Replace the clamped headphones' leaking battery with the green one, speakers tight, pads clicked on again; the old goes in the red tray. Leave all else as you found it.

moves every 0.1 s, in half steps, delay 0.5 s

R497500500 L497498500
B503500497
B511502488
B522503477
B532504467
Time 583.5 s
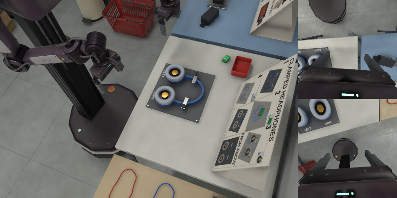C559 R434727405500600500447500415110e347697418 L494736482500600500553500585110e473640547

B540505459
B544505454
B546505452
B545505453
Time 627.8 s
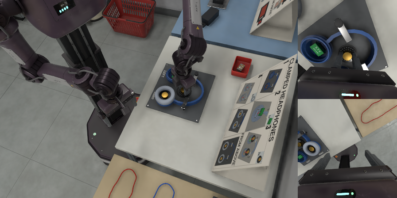C559 R446727366500600500424500434110e368697404 L504767412501600500553499415028e515666480

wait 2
L497484500500482500500
L497468500500460500500
L499452501500438500500
L497442503500420500500
L492452511500408500500
L487470524500402500500
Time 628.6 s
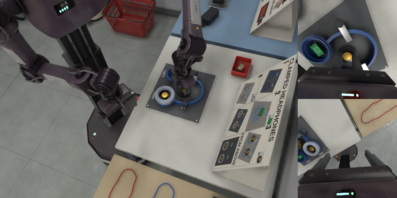C559 R446727366500600500424500434110e368697404 L504767413500600500555500416028e515666480

L483486534500398500500
L482496538500396500500e492498531
L480500540500398500500
L482500538500398500500
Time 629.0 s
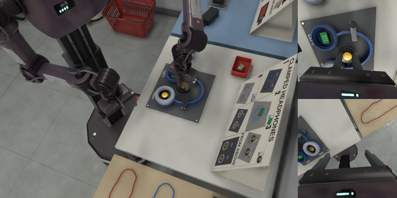C559 R446727366500600500424500434110e368697405 L504756413500600499589499455028e515665484

L479500538500396503500
L480498540500398500500
L482500535500404500500
L485504530500412500500
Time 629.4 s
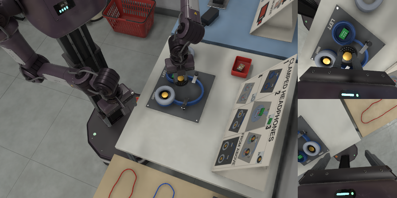C559 R446727366500600500424500434110e368697405 L501754421501600500595500531028e513665492

L489510520500432500500
L493512510500456500500
L497508503500478500500
hold
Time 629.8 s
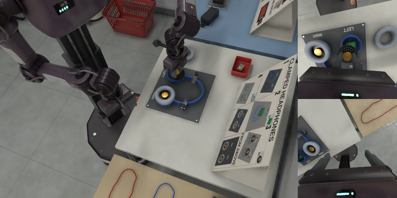C559 R446727366500600500424500434110e368697405 L497754430500600500538500593028e510664501

hold
hold
L496512501
L497524500
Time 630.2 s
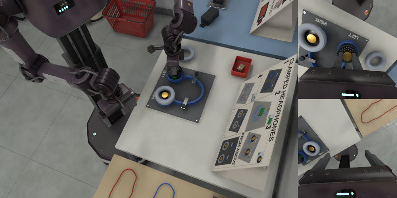C559 R446727366500600500424500434110e368697404 L495756433500600500501500600028e508665503

L497522500
L497516500
hold
hold
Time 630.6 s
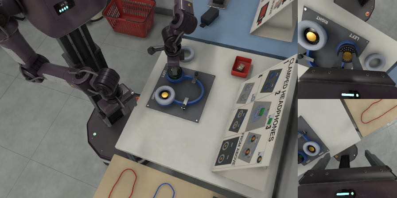C559 R446727366500600500424500434110e368697404 L495758433500600500501500600028e508665503

hold
L496498501500522500500
L496498501500550500500
L496498501500576500500e517488491
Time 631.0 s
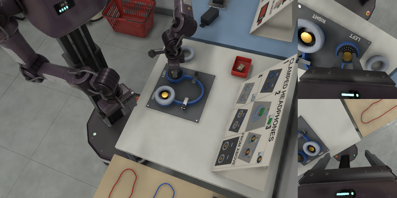C559 R446727366500600500424500434110e368697404 L496762433500600500502500600028e507666503

L496498501500596500500
L496498501500606500500
L496498501500608500500
L496498501500608500500
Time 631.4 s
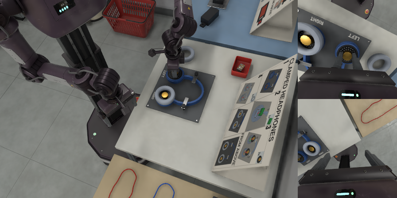C559 R446727366500600500424500434110e368697404 L496762433500600500520500598028e508666503

L496498501500608500500
L496498501500608500500
L497498503500608500500e516484487
L499498501500608500500
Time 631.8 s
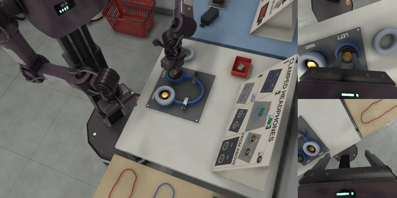C559 R446727366500600500424500434110e368697404 L496762433500600500588500547028e511663501

L499498501500608500500
L499498501500606500500
L499498501500606500500
L499498501500608500500
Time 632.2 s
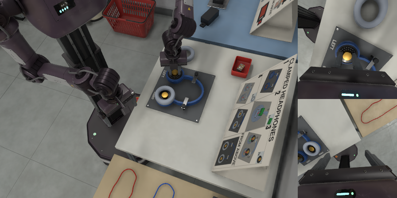C559 R446727366500600500424500434110e368697405 L495762433500600500597500477028e514660499

L499498501500608497500
L499498501500608497500
L499498501500608500500
L499498501500606500500
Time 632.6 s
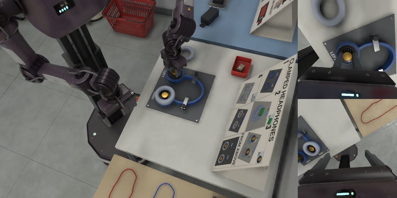C559 R446727366500600500424500434110e368697404 L495762433500600500549500413028e516658497

L497498500500608500500e511486486
L497498500500608500500
L497498500500608500500
L497498500500608500500
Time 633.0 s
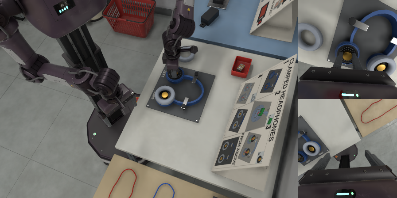C559 R446727366500600500424500434110e368697404 L495762433500600500469500405028e518656496

L497498500500608500500
L497498500500606500500
L497498500500606500500
L497498500500608500500
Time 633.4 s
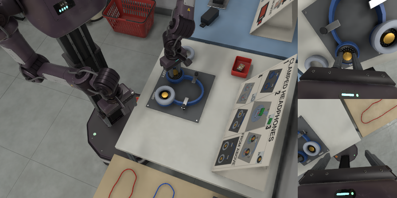C559 R446727366500600500424500434110e368697404 L495762433500600500409500458028e520653493

L497498500500608500500
L497498500500608500500e510488484
L497498500500600500510
L497498500500562500500
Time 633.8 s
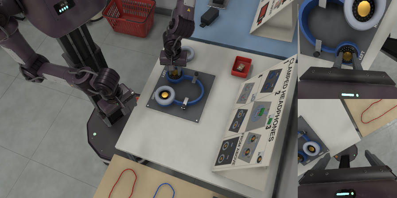C559 R446727366500600500424500434110e368697404 L496762433500600500412500548028e521651491

hold
hold
hold
hold
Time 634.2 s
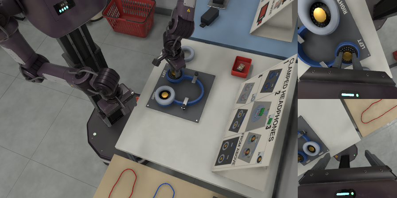C559 R446727366500600500424500434110e368697405 L496762433500600500469500595028e523649489

hold
hold
hold
hold
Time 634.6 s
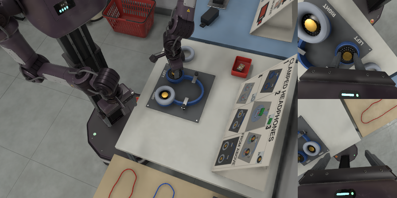C559 R446727366500600500424500434110e368697404 L495762433500600500472500596038e523649488

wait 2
L497500500499458499500
L497500500500412500500
L499498501500398500500
L499498501500396500500
L497498500500396500500
L497498500500398500500
L497500500500396500500
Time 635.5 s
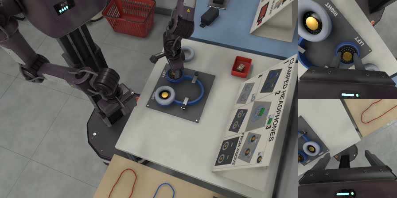C559 R446727366500600500424500434110e368697404 L495762433500600499451500587038e523650490

L497500500501396499500e497506503
L497498500501398499500
L499498499499396499500
L497500500499396499500
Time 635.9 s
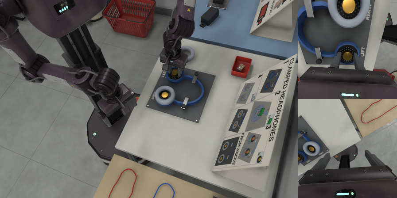C559 R446727366500600500424500434110e368697405 L496762433500600500403500526038e521652492

L499498501500398500500
L499498501500396500500
L497498500500396500500
L497498500500398500500
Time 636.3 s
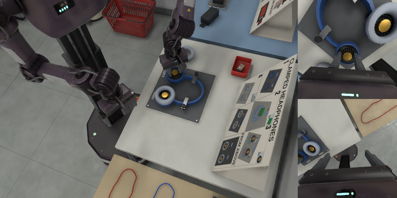C559 R446727366500600500424500434110e368697404 L496762433500600500414500449038e519654494

L497500500500398500500
L497500500500396500500
L497498500500404500500e496508501
L497498500500440500500
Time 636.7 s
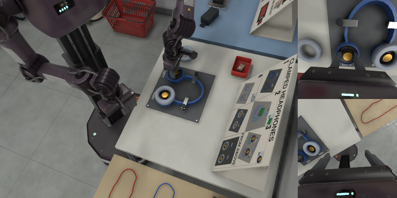C559 R446727366500600500424500434110e368697405 L496762433500600500476500403038e517656496

hold
hold
L497498500500500500462
hold
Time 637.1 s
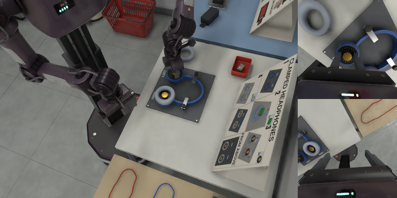C559 R446727366500600500424500434110e368697405 L496762433500600500552500415038e516658498

hold
hold
L499500501501508499500
L499500501501542499500
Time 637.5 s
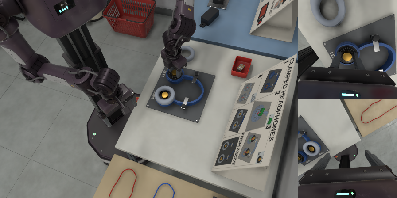C559 R446727366500600500424500434110e368697404 L496762433500600500566500425038e516658498

L499500501500580500500
L499500501500596500500
L499500501500596500500
L499500501500598500500
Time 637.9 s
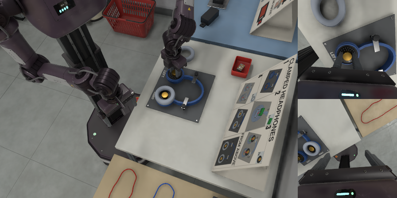C559 R446727366500600500424500434110e368697404 L495762433500600500564500424028e516658498

L499500501500598500500
L499500501500598500500
L499500501500598500500
L499500501500598500500e510488487
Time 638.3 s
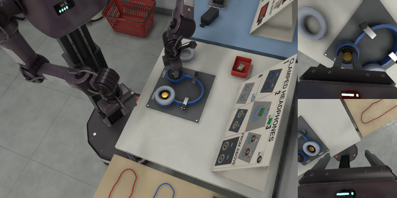C559 R446727366500600500424500434110e368697404 L496762433500600500503500400028e517657496

L499500501499598499500
L499500501500598500500
L499500501500598500500
L499500501500598500500
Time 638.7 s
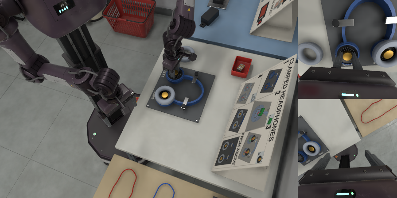C559 R446727366500600500424500434110e368697404 L495762433500600500434500425028e519655495

L499500501500598500500
L499500501500598500500
L499500501500596500500
L499500501500586500500
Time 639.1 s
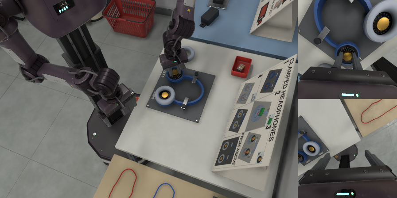C559 R446727366500600500424500434110e368697404 L495762433500600500400500491028e520653492

L499500501501576499500
L499500501501562499500e508490486
L499500501500550500500
L499500501500542500500
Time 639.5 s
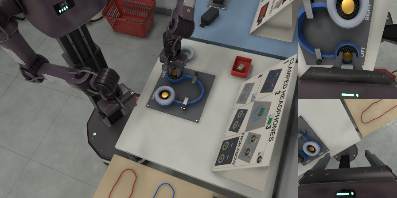C559 R446727366500600500424500434110e368697404 L495762433500600500421500561028e522651491

L499500501500534500500
L499500501500520500500
hold
hold
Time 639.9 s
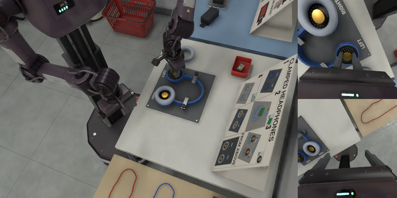C559 R446727366500600500424500434110e368697404 L495762433500600500458500591028e523649489

L497498500501504499512
hold
hold
hold
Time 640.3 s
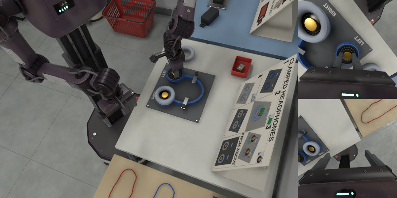C559 R446727366500600500424500434110e368697404 L496762433500600500472500596028e523649488

hold
hold
L497484500500482500500
L497470503500460500500
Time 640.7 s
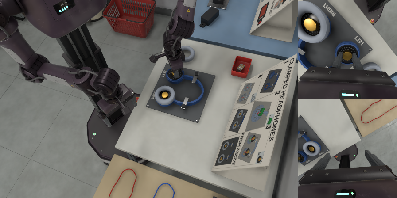C559 R446727366500600500424500434110e368697404 L496762433500600500473500596040e523649488

L501464513499442499500
L509468525499430499540
L520480551500416500540
L529494576500406500540
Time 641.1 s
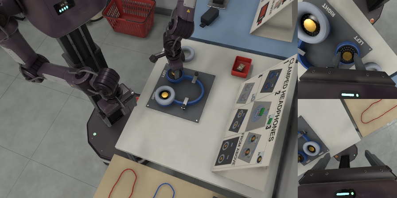C559 R446727366500600500424500434110e368697405 L496760433500600500464500593040e523648488

L534498588500400500540
L534498590499398501540
L531498579500408500538
L526500565500424500500
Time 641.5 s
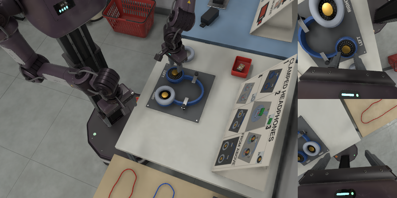C559 R446727366500600500424500434110e368697405 L498755439500600500424500565041e522644498

L517510542499448499500
L507516524500472500500
L501510510500490500500
hold
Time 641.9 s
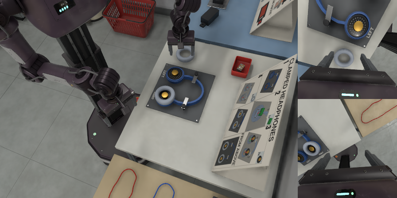C559 R446727366500600500424500434110e368697405 L507755460500600500401500489106e517634513

L496500501501500499500
hold
L497498500
L499500499
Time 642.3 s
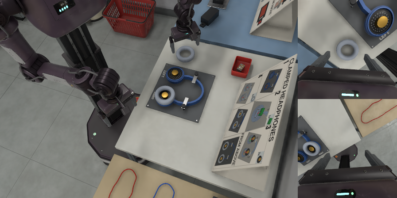C559 R446727366500600500424500434110e368697405 L509757465500600499405500470108e516631515

L499512499
L496524499
L496534499
L496538499
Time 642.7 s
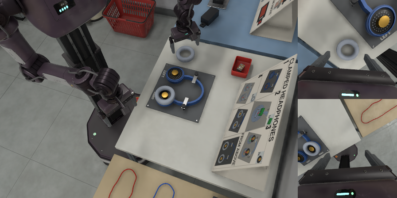C559 R446727366500600500424500434110e368697405 L509757465500600500405500470108e516631515

L497534500
L497524500
L497516500
L496510501
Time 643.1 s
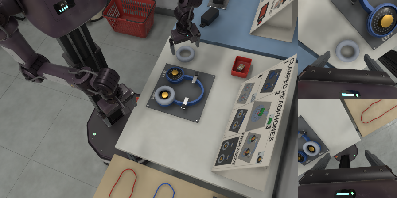C559 R446727366500600500424500434110e368697405 L509762464500600500405500470108e517635513

hold
hold
L500498500500500500460
L500500500500500500460
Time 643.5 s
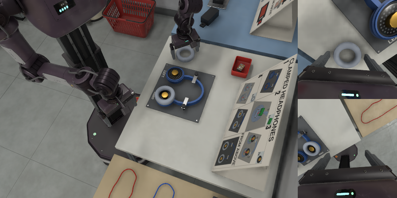C559 R446727366500600500424500434110e368697405 L509769464500600500405500470108e517639510

L499500501500500500460
hold
L497498500499500499460
L497498500499500499460
L497498500500500500490
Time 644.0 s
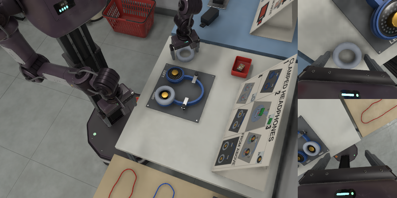C559 R446727366500600500424500434110e368697405 L509769464500600500405500470108e517640510

L497498500500500500490
L499498499500500500490
hold
hold
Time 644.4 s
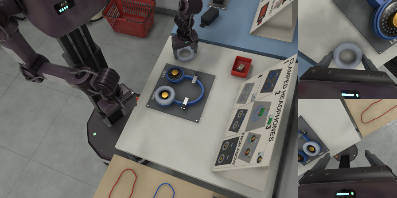C559 R446727366500600500424500434110e368697405 L509769464500600500405500470087e517639510

hold
hold
hold
L497476500
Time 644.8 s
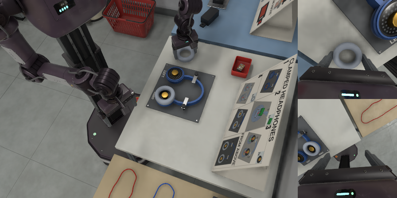C559 R446727366500600500424500434110e368697405 L509769464500600500405500470087e517640510

L497452500
L494436494
L490430484
L481446462
L472470438
L462486411e527546442
L456494394e531558418
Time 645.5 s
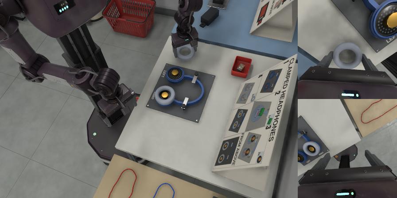C559 R446727366500600500424500434110e368697405 L509761464500600500405500470087e516634514

L460500404
L464504425
L476512453
L486520477
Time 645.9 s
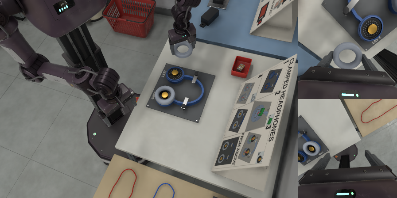C559 R446727366500600500424500434110e368697404 L504753454500600500405500470087e519637509

L493516493
hold
hold
hold
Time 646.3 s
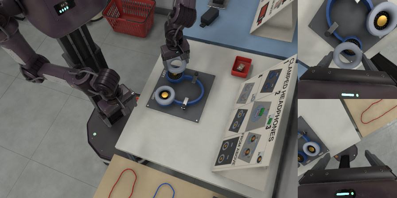C559 R446727366500600500424500434110e368697404 L496753434500600500405500470087e522647494

L497514500
L497528500
L496530501
L497524500
